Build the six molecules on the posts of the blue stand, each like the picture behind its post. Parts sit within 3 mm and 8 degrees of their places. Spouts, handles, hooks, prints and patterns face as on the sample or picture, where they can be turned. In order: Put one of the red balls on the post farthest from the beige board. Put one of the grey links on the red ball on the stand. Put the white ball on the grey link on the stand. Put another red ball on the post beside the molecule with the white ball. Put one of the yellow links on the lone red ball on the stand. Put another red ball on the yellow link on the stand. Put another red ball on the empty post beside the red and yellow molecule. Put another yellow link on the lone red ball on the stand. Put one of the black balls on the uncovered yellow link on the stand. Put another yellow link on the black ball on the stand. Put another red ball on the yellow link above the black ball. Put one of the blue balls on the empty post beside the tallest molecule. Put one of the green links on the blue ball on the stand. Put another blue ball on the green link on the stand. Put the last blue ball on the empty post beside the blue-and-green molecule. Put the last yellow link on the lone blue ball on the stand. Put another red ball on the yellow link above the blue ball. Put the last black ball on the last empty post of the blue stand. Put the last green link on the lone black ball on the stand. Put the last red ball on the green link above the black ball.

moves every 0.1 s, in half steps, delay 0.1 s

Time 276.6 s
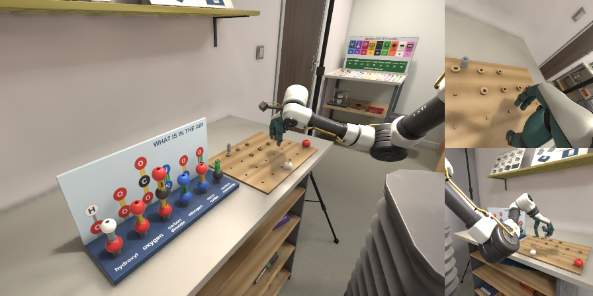C528 R551602468499600500494500600047t515516624i524578625m506578625r490540566l479539559e623580414

R543502530500540500500
R544502531502540499500
R546504530500540497500
R547502531499540498500
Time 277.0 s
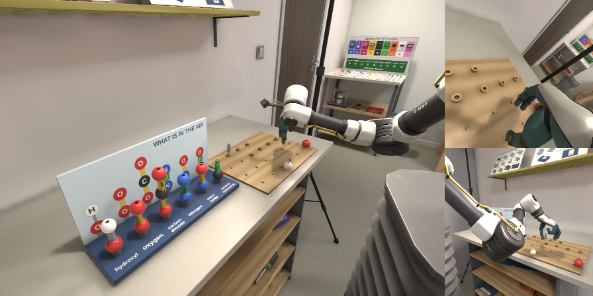C528 R560603474500600500521500598047t515516624i524578625m506578625r490540566l479539559e626577417

R545502533500540500500
R549502534500540500500
R552504535502538499500
R556504539502538499500
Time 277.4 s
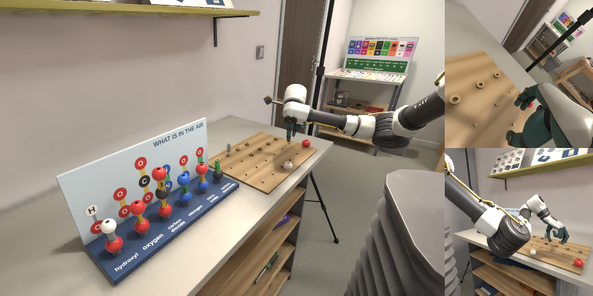C528 R568604480500600500543500590047t515516624i524578625m506578625r490540566l479539559e628573421

R559504542500540500500
R564504546500538500500
R568504548500534500500
R565506544500526500500
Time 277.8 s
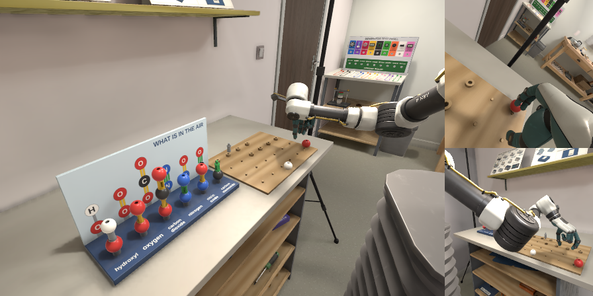C528 R581606490500600500567500574047t515516624i524578625m506578625r490540566l479539559e631567426

R558504538500518500500
R545504525
R531502516
R515498506
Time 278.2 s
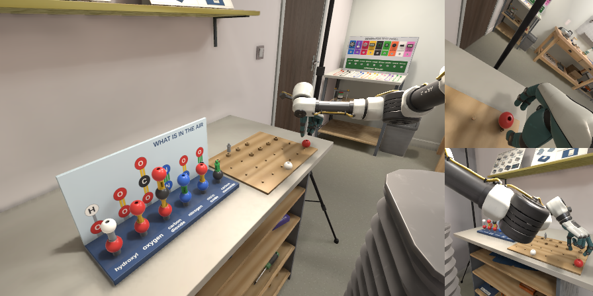C528 R591608497500600500575500566047t515516624i524578625m506578625r490540566l479539559e638559431

hold
R500496497
hold
hold
R500510497
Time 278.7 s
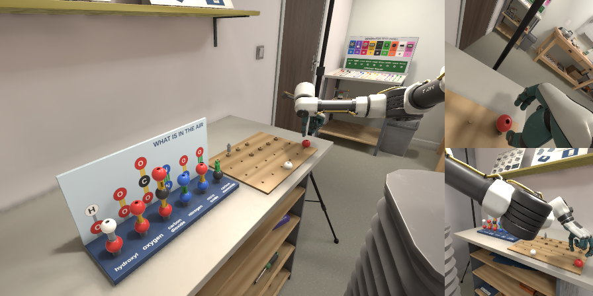C528 R592608498500600500575500567047t515516624i524578625m506578625r490540566l479539559e640556432

R500524497
R501540494
R500544497
R500540497
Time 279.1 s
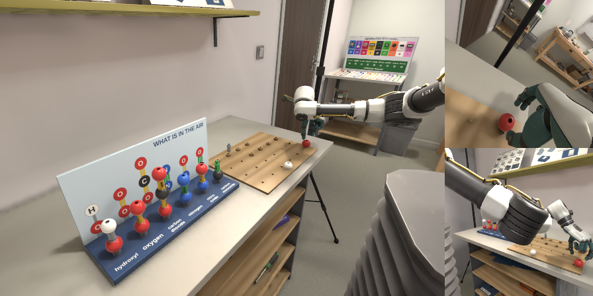C528 R593612498500600500575500567047t515516624i524578625m506578625r490540566l479539559e638560430

R499532498
R499522498
R500514497
hold
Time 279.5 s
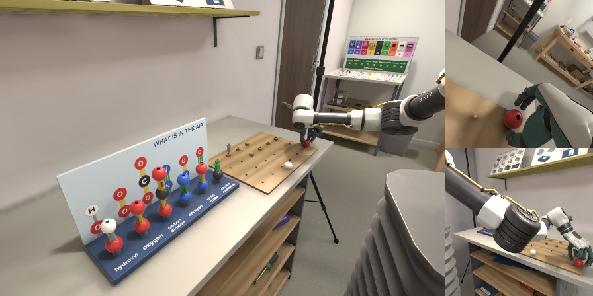C528 R592620498500600500575500567047t515516624i524578625m506578625r490540566l479539559e635566426

hold
hold
Rt500506500i500494500m500494500
Rt500512500i500488500m500488500
Ri500488500m500488500
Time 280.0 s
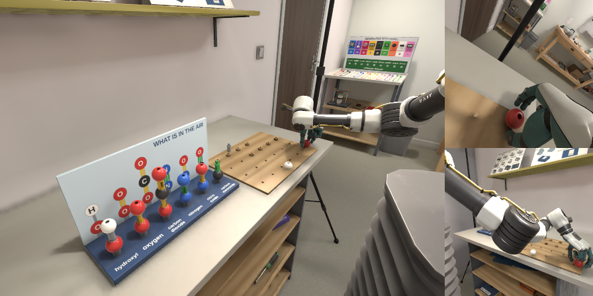C528 R593620498500600500575500567045t515517624i524577625m506577625r490540566l479539559e635567426

Rt500506499i500497499m500497499r500500499
Rt501515496i499495498m500496497r500500497l500500498
Rt503526492i498490497m500492496
R499496498t503525492i498488497m500490496r500500497l501500497
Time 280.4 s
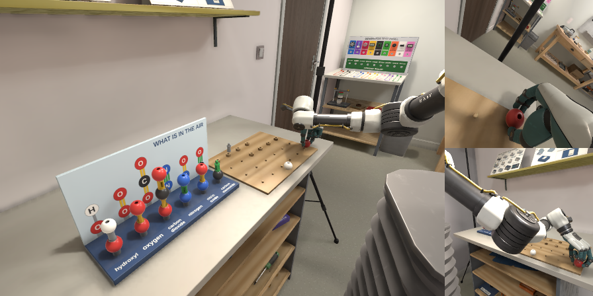C528 R593620498500600500575500567032t515524624i524571625m506570625r490540565l479539559e635567426

R499484498t503526492i498485496m500487496r500500497
R497472497i498484496m500486496r500500497l501501498
R491464489t503526492r500500497l500500498
R479462481t503528491i498484496r500500497l500500498
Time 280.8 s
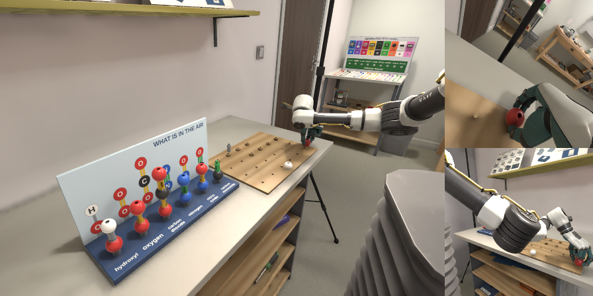C528 R592619498500600500575500567029t515526624i524570625m506569625r490540562l479540556e636565427

R455466465500492500500t503529490l500500498
R434470451500482500500m499487495r500501497l500501498
R420474441500472500500l500501498
R415474438500464500500
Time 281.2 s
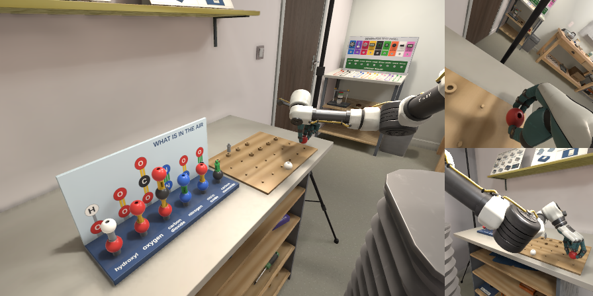C528 R587613493500600500573500569029t515526624i524570625m506569625r491540559l479540553e633567426

R419476440500460500500r499501499l500501499
R426478445500460500500
R431480448500460500500
R436480451500460500500r500502499
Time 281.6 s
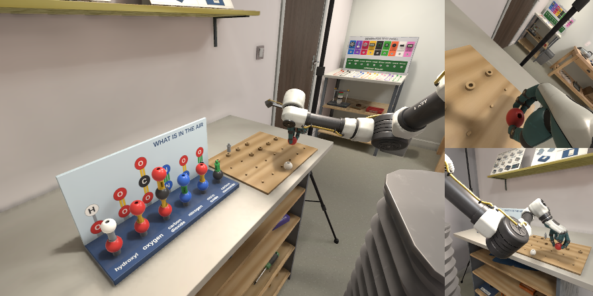C528 R569608481500600500551500586029t515526624i524570625m505569625r490541557l478541552e626575419

R439482455500460500500
R440482456500460500500
R442484455500460500500
R443482456500460500500
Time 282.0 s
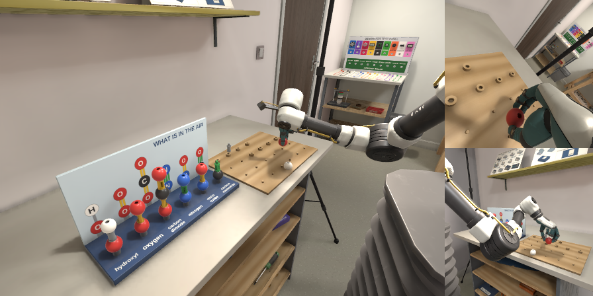C528 R557605472501600500527500596029t515526624i524570625m505569625r490543556l478541551e620581413

R444482458500460500500
R446482459498460501500
R446484459498460501500
R446484459501460502500
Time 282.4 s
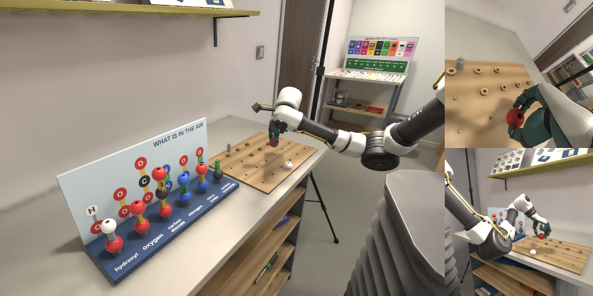C528 R546602464501600500500500600029t515526624i524570625m505569625r490543556l478541551e614585407

R446482459501460502500
R446482457500460500500
R445482455500460500500
R443482456500460500500
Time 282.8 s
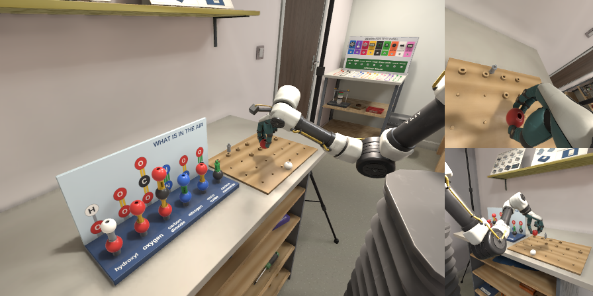C528 R536600457500600500473500596029t515526624i524570625m505569625r490543556l478541551e608587402

R442482455498460501500
R440480456498460501500
R438480453500460500500
R435480450500460500500
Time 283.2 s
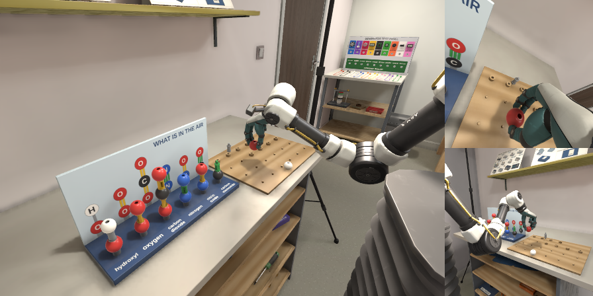C528 R524597448500600500449500586029t515526624i524570625m505569625r490543556l478541551e600588397

R428478445500460500500
R423476442500460503500
R418476438501462502500
R418478438500468500500
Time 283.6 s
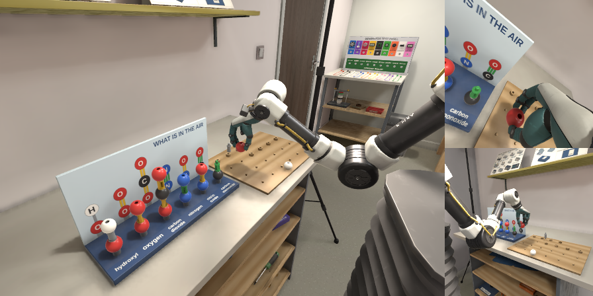C528 R511593439500600500428500569029t515526624i524570625m505569625r490543556l478541551e588587390

R426482445500478500500
R437486456498488501500
R454492470
R469496481500498500500
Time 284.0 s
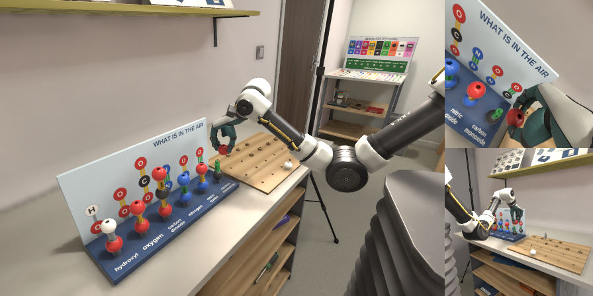C528 R496590428501600500417500556029t515526624i524570625m505569625r490543556l478541551e575582381

R484498490t502528490i497484495m501487495
R496496495501500502500
R500496497
hold
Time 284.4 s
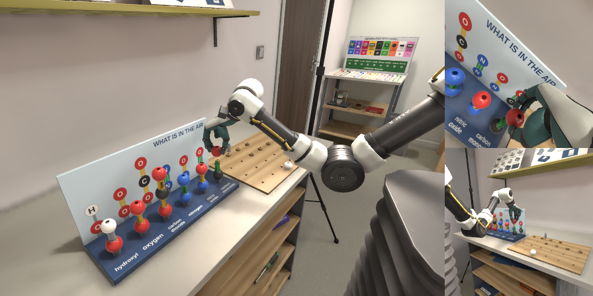C528 R491590426501600500417500555029t515526624i524570625m506569625r490543556l478541551e572580379

hold
R502504499
R502514499
R502522499
